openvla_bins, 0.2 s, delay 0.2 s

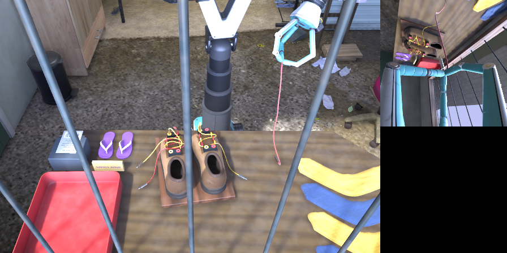R 262 -175 1010, -46 87 18, 13 27 -95, 0, tips 0 -4 166, 6 4 168, -4 2 167. Base. Camera 1835, -2 -69 -72

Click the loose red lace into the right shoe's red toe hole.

108 146 151 129 127 131 38 128 128 128 128 128 128 128 128 128 128 128 128
